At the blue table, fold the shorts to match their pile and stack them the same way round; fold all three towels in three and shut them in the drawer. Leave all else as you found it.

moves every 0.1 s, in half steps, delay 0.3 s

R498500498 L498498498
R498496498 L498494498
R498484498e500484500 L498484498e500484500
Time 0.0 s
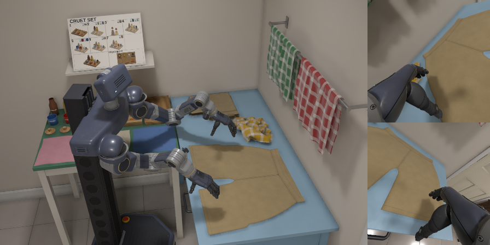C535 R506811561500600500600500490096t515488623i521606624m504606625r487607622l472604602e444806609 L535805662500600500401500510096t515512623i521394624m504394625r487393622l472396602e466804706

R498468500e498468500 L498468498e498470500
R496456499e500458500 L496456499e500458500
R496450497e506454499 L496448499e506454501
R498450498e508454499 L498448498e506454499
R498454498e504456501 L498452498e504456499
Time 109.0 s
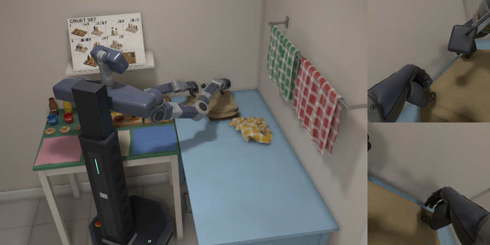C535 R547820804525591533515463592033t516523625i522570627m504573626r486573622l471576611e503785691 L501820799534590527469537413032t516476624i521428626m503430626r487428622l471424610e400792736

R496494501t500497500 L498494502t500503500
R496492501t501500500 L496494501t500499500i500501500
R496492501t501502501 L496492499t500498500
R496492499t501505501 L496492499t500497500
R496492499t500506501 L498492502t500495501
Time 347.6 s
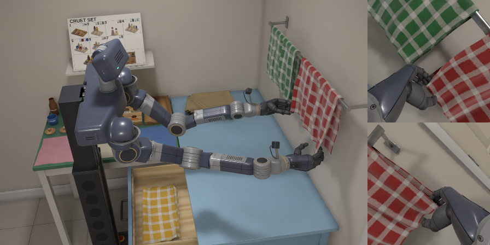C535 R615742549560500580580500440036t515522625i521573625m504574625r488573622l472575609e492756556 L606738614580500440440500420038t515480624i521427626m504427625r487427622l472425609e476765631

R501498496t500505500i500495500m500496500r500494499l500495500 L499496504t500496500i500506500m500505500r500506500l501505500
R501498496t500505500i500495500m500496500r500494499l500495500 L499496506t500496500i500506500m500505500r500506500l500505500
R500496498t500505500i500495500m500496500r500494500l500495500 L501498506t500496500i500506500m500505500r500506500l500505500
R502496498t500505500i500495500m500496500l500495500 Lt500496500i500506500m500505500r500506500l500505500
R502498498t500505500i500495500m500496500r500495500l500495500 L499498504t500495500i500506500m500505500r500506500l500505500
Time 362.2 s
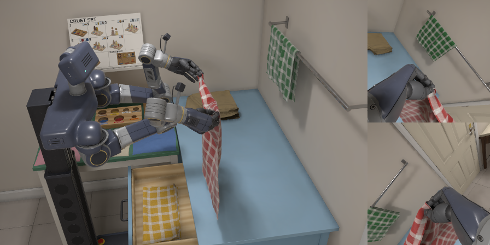C535 R516688536553531579573531439000t515544624i521553626m504550624r488547622l473549609e465716568 L505688613573531439447469421000t515456624i522450626m505452626r487453621l472451609e458734653

R525500510e482484524 L525500510
R540502518e478478527 L542502519
R549502522e480486525 L551502522
R553502522 L553502522
R553502521 L553502522
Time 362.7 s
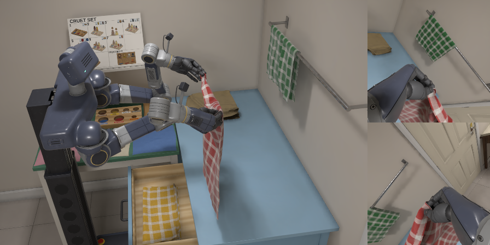C535 R520688537553531579573531439000t515544624i521553626m504550624r488547622l473549609e463714571 L509688614573531439447469421000t515456624i522450626m505452626r487453621l472451609e457735653

R554502519 L553502521500500498500
R553502521500502498500 L553502521
R553502521 L551502520
R551502520 L551502522e499496506
R551502520e510512487 L553502522e499496506
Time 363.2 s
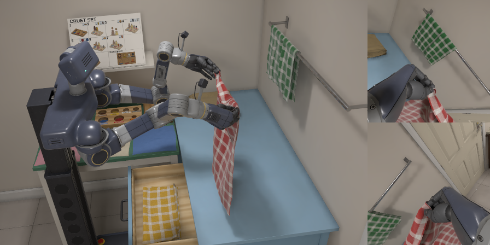C535 R538689544553531579573531439000t515544624i521553626m504549624r488547622l473549609e461714573 L527689621573531439447470421000t515456624i522450626m505452626r487453621l472451609e456737655

R553502521e513512484 L553502522e502492502
R553502521 L553500521e502492498
R551502520 L553500521e502488500
R552502518 L551502520
R551502520 L551502522
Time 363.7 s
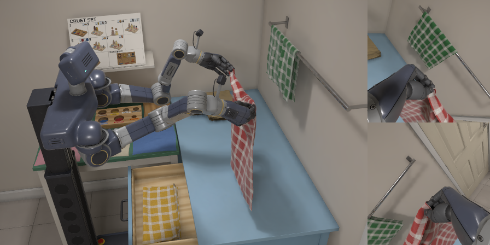C535 R552690549553531579573531439000t515544624i521553626m504549624r488547622l473549609e463715571 L541690627573531439447470421000t515456624i522450626m505452626r487453621l472451609e456736656

R553502521 L553502521500500498500
R553502521 L553502521
R552500518502502498500 L551502520
R551500520 L551500520
R551500520500500498500 L551500520
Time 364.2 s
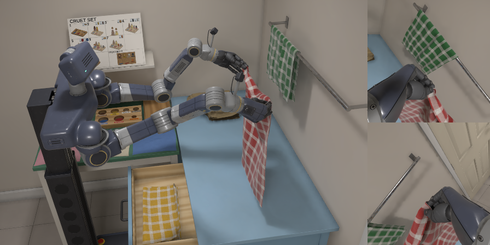C535 R568691555553531579573531439000t515544624i521553626m504549624r488547622l473549609e467714566 L557691633573531439446470421000t515456624i522450626m505452626r487453621l472451609e458731655

R551502520 L553500521
R552502518 L553500521
R550500518 L550500520
R538498514500502498500 L538500514498500498500
R523500508 L523500510
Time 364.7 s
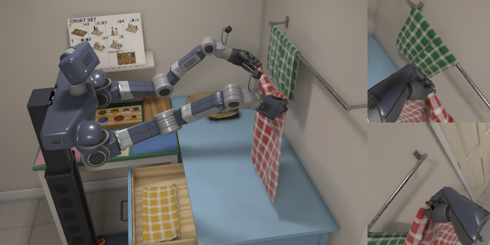C535 R583692561553531579573530439000t515544624i521553626m504549624r488547622l473549609e471711558 L573692639573531439446470421000t515456624i522450626m505452626r487453621l472451609e460721651

R508498503 L507498505
R498498500
hold
hold
hold
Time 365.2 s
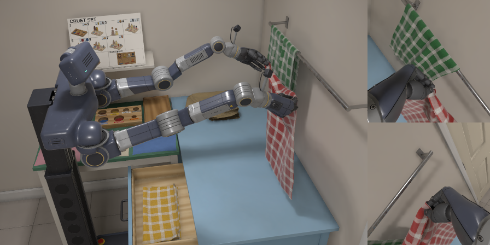C535 R592693564554530579573530439000t515544624i521553626m504549624r488547622l473549609e473705547 L581692642573530438446470422000t515456624i522450626m505452626r487453621l472451609e460709647

hold
L494500497
R492500497 L492502497
hold
hold
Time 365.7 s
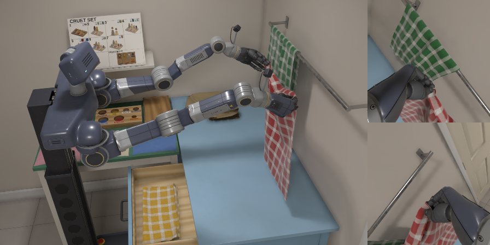C535 R592693564554530579573530439000t515544624i521553626m504549624r488547622l473549609e473705547 L581693642573530438446470421000t515456624i522450626m505452626r487453621l472451609e460709647

hold
hold
hold
hold
hold
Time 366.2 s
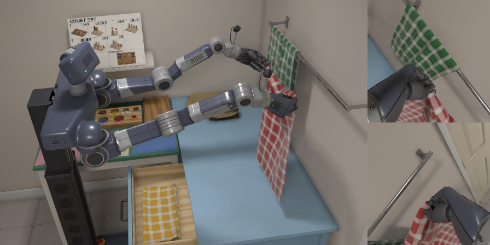C535 R592693564554530579573530439000t515544624i521553626m504549624r488547622l473549609e473705547 L581693642573530438446470421000t515456624i522450626m505452626r487453621l472451609e460710647

hold
hold
hold
hold
hold
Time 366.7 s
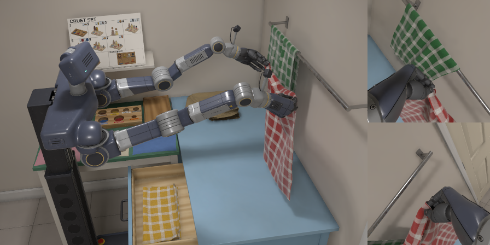C535 R592693564554530579573530439000t515544624i521553626m504549624r488547622l473549609e473705547 L581693642573530438446470421000t515456624i522450626m505452626r487453621l472451609e460710647

hold
hold
hold
hold
hold
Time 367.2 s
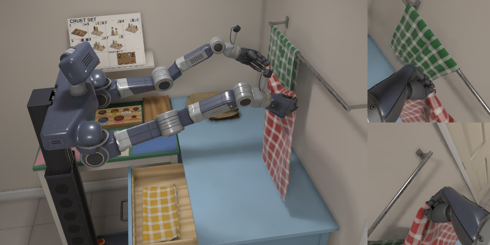C535 R592693564554530579573530439000t515544624i521553626m504549624r488547622l473549609e473705547 L581693642573530438446470421000t515456624i522450626m505452626r487453621l472451609e460710647

hold
hold
hold
hold
hold
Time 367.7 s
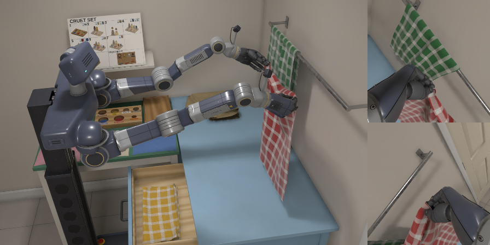C535 R592693564554530579573530439000t515544624i521553626m504549624r488547622l473549609e473705547 L581693642573530438446470421000t515456624i522450626m505452626r487453621l472451609e460710647

hold
hold
hold
hold
hold
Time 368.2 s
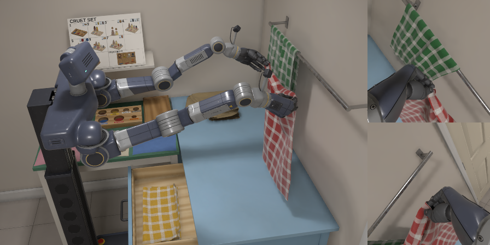C535 R592693564554530579573530439000t515544624i521553626m504549624r488547622l473549609e473705547 L581693642573530438446470421000t515456624i522450626m505452626r487453621l472451609e460710647

hold
hold
hold
hold
hold
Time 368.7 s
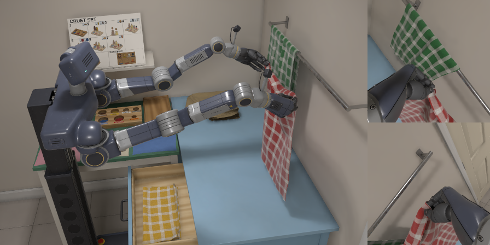C535 R592693564554530579573530439000t515544624i521553626m504549624r488547622l473549609e473705547 L581693642573530438446470421000t515456624i522450626m505452626r487453621l472451609e460710647

hold
hold
hold
hold
hold
hold
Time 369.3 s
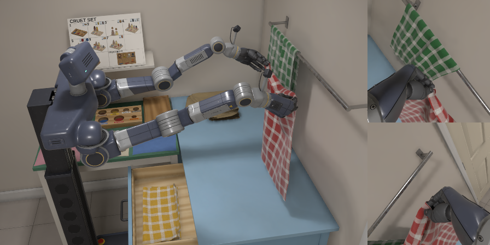C535 R592693564554530579573530439000t515544624i521553626m504549624r488547622l473549609e473705547 L581693642573530438446470421000t515456624i522450626m505452626r487453621l472451609e460710647

hold
hold
hold
hold
hold
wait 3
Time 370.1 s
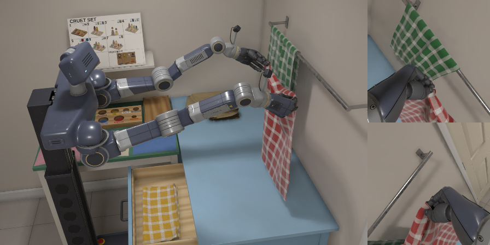C535 R592693564554530579573530439000t515544624i521553626m504549624r488547622l473549609e473705547 L581693642573530438446470421000t515456624i522450626m505452626r487453621l472451609e460710647

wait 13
R494512497 L494510501
R493524495500500502500 L493522503500500502500
R494532497 L493532503
R492532497500500502500 L492534501500500502500
R484536498 L484536500
R476536496500500502500 L476534496500500502500
R470538495499500506500e489528531 L468538495499500506500e493546519
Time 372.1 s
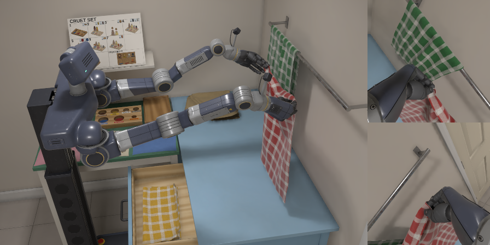C535 R592697563554531579573530438000t515544624i521553626m504549624r488547622l473549609e473708549 L581697642573530438446469421000t515456624i522450626m505452626r487453621l472451609e461714648

R464538494499500508500 L464540494499500508500
R458542495498500510500 L460542494499500508500
R456544495498500512500 L457542493498500510500
R453544493498498512500 L453544491498502514500
R449546492498498514500 L449546492498502516500
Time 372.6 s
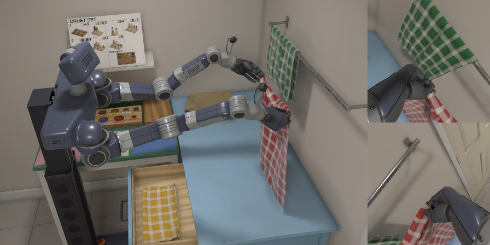C535 R586708562552533578571533438000t515544624i521553626m504549624r488547622l473549609e471717558 L575708642572533439448467421000t515456624i522450626m505452626r487453621l472451609e459728653

R445548491498500516500 L445548491498500516500
R443550491498500516500 L443548491498500516500
R443550491498500516500 L443550491498502516500
R445550491498500516500 L443550489498502516500
R447550492498498516500e481524517 L445552489500502516500
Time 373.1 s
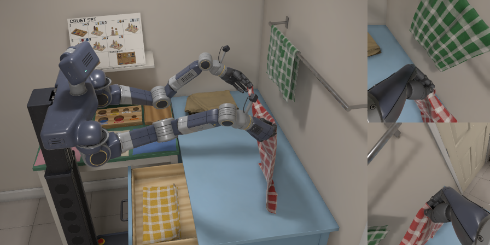C535 R571723560547542578566541437000t515544624i521553626m504549624r488547622l473549609e465729568 L560723640567541438453458422000t515456624i522450626m505452626r487453621l472451609e454744656

R447552492498498516500e481522517 L447552492500500516500
R445552491498500516500 L447552492498500516500e476534508
R445550491498500516500 L445552491498502516500
R447552492498498516500 L445550491498502516500
R447552492498498516500 L447552490498500516500
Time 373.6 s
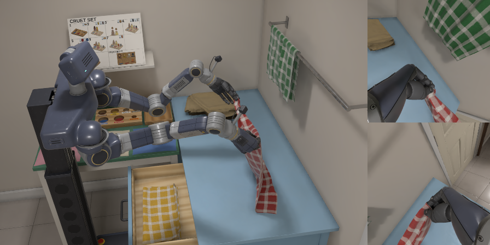C535 R558736558541549577560549437000t515544624i521553626m504549624r488547622l473549609e460735573 L547736638561549437459451423000t515456624i522450626m505452626r487453621l472451609e449754657

R447552490498500516500 L447552490498500516500
R447552492498500516500 L447552490498502516500
R445552489498500516500 L447550492500502516500
R445552491498500514500 L447550492500500516500
R447552492498500514500 L447552492498500514500e470530499
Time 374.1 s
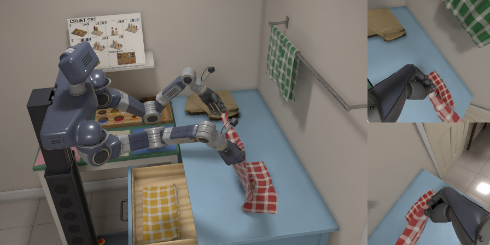C535 R543751556534556576553556436000t515544624i521553626m504549624r488547622l473549609e454744576 L532751636553555436467444424000t515456624i522450626m505452626r487453621l472451609e441764658

R447552492500498516500 L447552492498500514500
R447550490498498516500 L447552490498500516500
R447550490498500516500 L447550490498502516500
R445552491498500516500e475524502 L445550491498502516500
R443552491498500516500e473522504 L443550491498500516500
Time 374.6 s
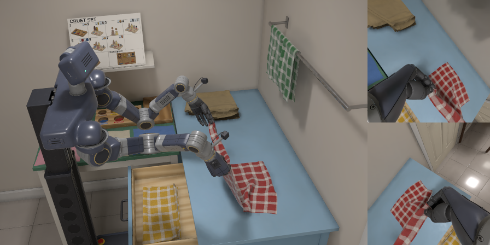C535 R528766554525561575545561435000t515544624i521553626m504549624r488547622l473549609e447753577 L517766634545561435475439425000t515455624i522450626m505452626r487453621l472451609e432774657

R443550491498500516500 L445550491500500516500
R445548491498500516500 L445550491500500516500
R445550491498500516500 L445550489498500516500
R445550489498500516500 L445552489498500516500
R443550489498498516500 L445552491498500516500
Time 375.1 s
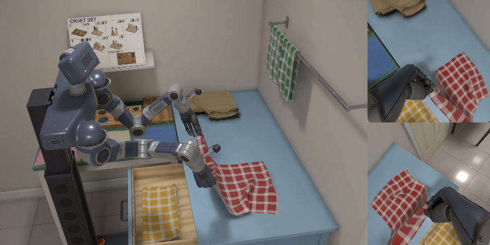C535 R512781552516566573535566433000t515545624i521553626m504549624r488547622l473549609e439760578 L501781632535566434484434426000t515456624i522450626m505452626r487453621l472451609e422782654

R445552491498498516500 L445550491498502516500
R447552492498500516500 L445552491498502516500
R449554492498500516500 L447554492500500514500
R449554492498500514500 L451554492500500514500
R451554492498500514500 L453554493498500514500
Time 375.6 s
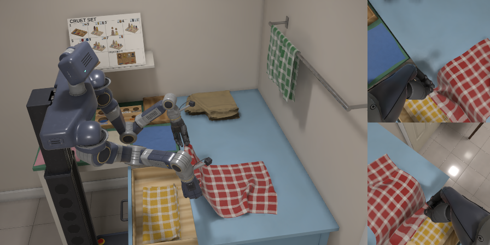C535 R497795550506569572526569432000t515545624i521553626m504549624r488547622l473549609e429769577 L486795629525569432494431428000t514455624i522450626m505452626r487453621l472451609e409789648

R453556491498500512500e467516493 L453556493498500514500
R455560491498500510500 L455560491498500510500
R455562493499500508500 L455562493499500508500
R457562493499500508500m501492496 L457562493501500508500
R468560495499500508500 L468560495501500506500
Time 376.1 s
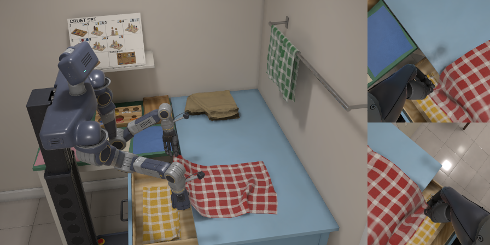C535 R483811548497571571516570431000t515545624i521553626m504549624r488547622l473549609e418775575 L472811628516570431503429429000t514455624i522450626m505451626r487453621l472451609e396793640

R482554497499500506500 L482554497499500504500
R492542499499500504500 L492544499499500504500
R496534497 L496534499
R496528497500500502500 L498528500500500502500
R496524499499500504500 L498524500
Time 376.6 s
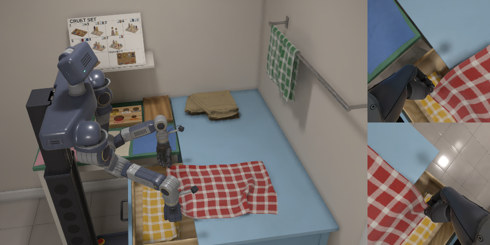C535 R474828547492571570511571430000t516545624i521553626m505549624r488547622l473549609e409779572 L462828626511570430507429430000t515455624i522450626m505451626r487453621l472451609e384794631

R498516500 L498514500502500502500
R498506500 L498506500
hold
hold
hold
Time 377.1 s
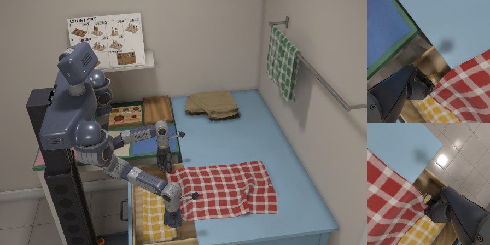C535 R473835547490571570509571430000t516545624i521553626m505549624r488547622l473549609e409780571 L462835626509571430509429430000t514455624i522450626m505451626r487453621l472451609e383794631

hold
R500500500
R502500500 L502498500
R502498500
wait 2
R498498498i498478489 L498498500i496522489
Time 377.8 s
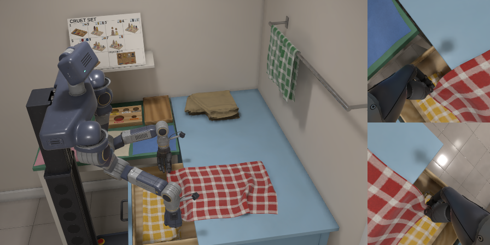C535 R473836547490571570510571430000t516545624i521553626m505549624r488547622l473549609e409780571 L462836626509571430509429430000t514455624i522450626m505451626r487453621l472451609e383794631

R499498496t503522489i499488494m500501499r499507501l498507502 L500496502t504478489i498510496m499504497r499493502l498493502
R499496496t500492500i500510500m499519502r498521502l496520503 L500496502t501507499i500490501m498481503r499482502l497481503
R499496496t499469502i500528501m499530502r499530500l500533500 L498496502t501530501i499471501m499470500r500469501l500468501
R499496496t499462501i499524499m500526501r500528499 L497496504t501535501i499466499m500466500r501473499
R499496496t500471500i499520499m500516500r501517498 L497496504t500530500i498476498m501482497l502486498
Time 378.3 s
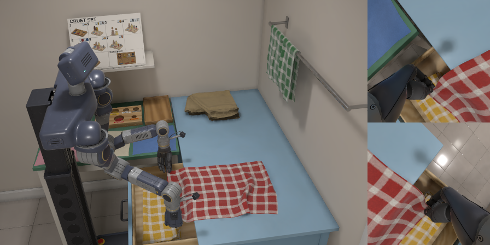C535 R474835546490571570509571430000t516545623i522557626m504553624r487556623l470557611e409780571 L463835627509571430509429430000t515455623i523448626m504447626r486445623l470443611e384794631

R500498488t500489499i500508499m500508500l501506498 L496496510t500512499r501492499l502493498
R502498476i500503500 L495498517i500499500m500499499l501495498
R503500470t500501500 L496500524
R503500470 L496500526
R502500472 L495498521
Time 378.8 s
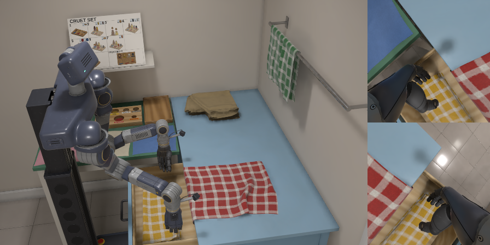C535 R474835544490571570509571430059t515509624i521584626m504582626r487583622l472584609e410780570 L462834629509571430510429430059t515490624i521416625m504417625r487417622l472417610e384794631

R502498476 L495498517
R501498482 L496498512
R500500490 L497500506
R499500496
hold
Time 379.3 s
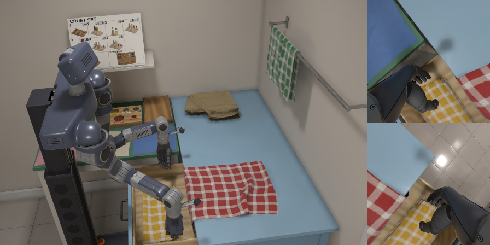C535 R475834537490571570509571430058t515510624i521583626m504583626r487584622l472585609e414782566 L461834635509571430509429430059t515490624i521417626m504416625r488416622l472414609e384794631

hold
hold
hold
hold
hold
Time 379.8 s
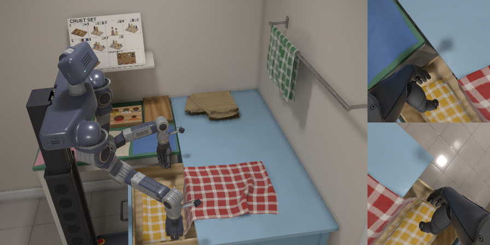C535 R475835536490571570509571430058t515510624i521583626m504583626r487584622l472585609e415782566 L461835635509571430509429430059t515490624i521417626m504416625r488416622l472414609e384794631

hold
hold
hold
hold
hold
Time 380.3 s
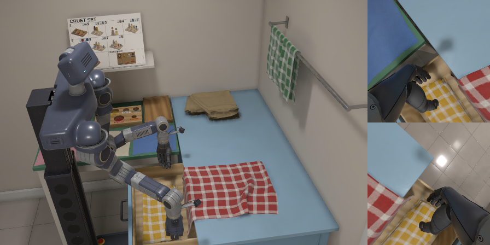C535 R475835536490571570509571430058t515510624i521583626m504583626r487584622l472585609e415782566 L461835635509571430509429430059t515490624i521417626m504416625r488416622l472414609e384794631

hold
hold
hold
hold
hold
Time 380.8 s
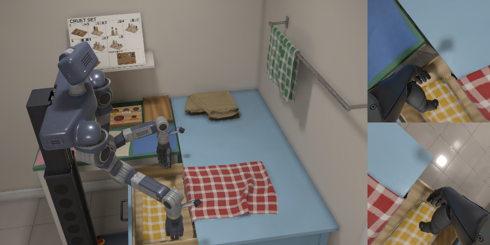C535 R475835536490571570509571430058t515510624i521583626m504583626r487584622l472585609e415782566 L461835635509571430509429430059t515490624i521417626m504416625r488416622l472414609e384794631

hold
hold
hold
R503474496500500498500 L501472504500500498500
R509448493501500494500 L507446509501500496500
R517436495499494492500 L515436510503506492500
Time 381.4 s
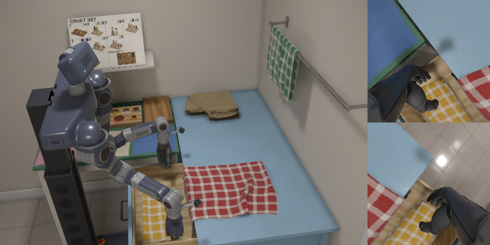C535 R475835536490571570509571430058t515510624i521583626m504583626r487584622l472585609e415782566 L461835635509571430509429430059t515490624i521417626m504416625r488416622l472414609e384794631

R522436499496486489500 L523438508505512491500
R530446505492480487500 L532446503510520489500
R537456508490474486500 L538454500514528488500e538494542
R543460511490470486500 L545460499516530488500
R547464511490470484500 L549464500516530488500
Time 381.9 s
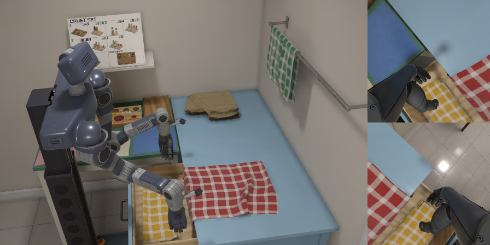C535 R480820535490573568520568429058t515510624i521583626m504583626r487584621l472585609e418781566 L466821637509573432501432427059t515490624i521417626m504416625r488416622l472414609e389794635

R551468512488472484500 L551466496514530488500
R552470514488472484500 L556468495514528488500
R554474515488470484500 L557474495516528488500
R554478515488470484500 L557478495516530488500
R554482515488470484500 L558480493516530488500
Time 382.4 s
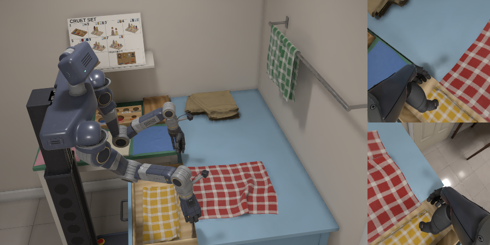C535 R493811538484582555547556432058t515510624i521583626m504583626r487584621l472585609e424780565 L479811637499582442472444422059t515490624i521417626m504416625r488416622l472414609e401792646

R552484514490470484500 L556484493514530488500
R550488514490472484500 L554488494514528488500
R548492514488472484500 L552492494516528488500
R546496513488470484500e512494498 L550496492516530488500
R545498513488470484500e512494498 L548498491516530488500
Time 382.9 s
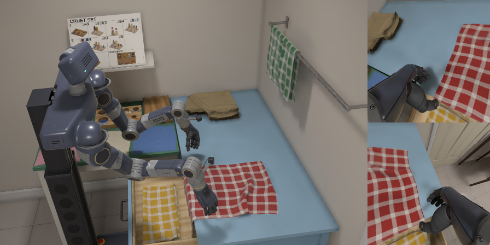C535 R508806541482589541573540445058t515510624i521583626m504583626r487584621l472585609e431778564 L495806636494589456445460427059t515490624i521417626m504416625r488416622l472414609e414786652

R545498513490472484500 L546498491514528488500
R543500513490472484500 L546498493514528486500
R543502511489472482500 L546500491516530486500e522482512
R543502511489470482500 L546502491516530488500
R541504510488470484500 L544504491514528488500
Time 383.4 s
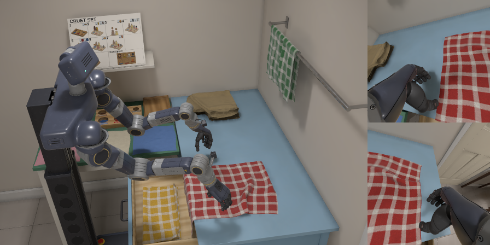C535 R522806545485596526590524464058t515510624i521583626m504583626r487584621l472585609e435776563 L509806635493596471423477441059t515490624i521417626m504416625r488416622l472414609e422781655

R541506512488472484500 L544506489514528488500
R541508512488472484500 L544506489516530488500
R541510510488470484500 L544510489516530488500
R541514510490470484500 L544514489514528486500
R539516510490472484500 L540516488514528488500
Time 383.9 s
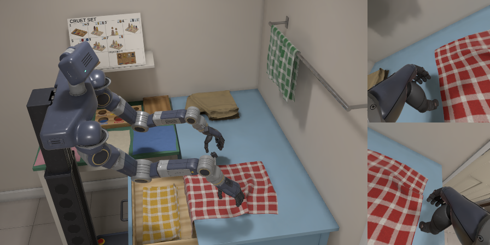C535 R536808548496599510600505493058t515510624i521583626m504583626r487584621l472585609e439776559 L524807633498599489406495466059t515490624i521417626m504416625r488416622l472414609e429776657

R529514509492478487500 L532512489512522490500
R519510505495486491500 L521508493507516493500
R508504501497492495500 L509504497
L500500500500502498500
L498498500500500498500
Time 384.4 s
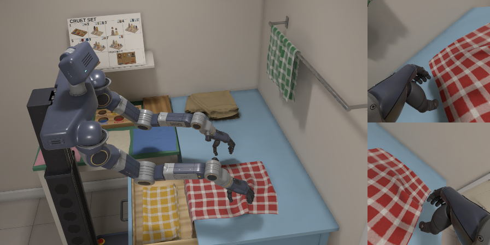C535 R546812550506600502599494516058t515510624i521583626m504583626r487584621l472585609e442776556 L535811630506600500401506489059t515490624i521417626m504416625r488416622l472414609e433773656

hold
R500500500t500505500i500496500m500495500r500496500l500495500 L498500498
R508510503r500495500 L502506498
R515520504500502502500t500501500i500500499m500499500 L506510499500500502500
R519530505499502504500t500509499i500496499m500497499 L512516498499500504500
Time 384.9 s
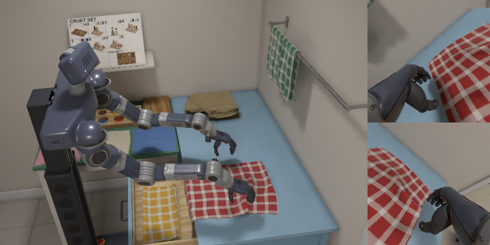C535 R546812550507600501598493517058t515511624i521583626m504583626r487584621l472585609e442776556 L535811630507600501401507490059t515490624i521417626m504416625r488416622l472414609e433773656

R523538506499504506500t500501500i500498500m500499499 L514522498499500504500
R521544505499504506500t500507499i500495500m500496499 L514524498499500504500
R515544504499502504500t500497500i500500501m500501500 L517522497499500504500
R508546503500502502500i500501500m500501500 L515522496499500504500
R502546502500502502500 L514522498499500504500
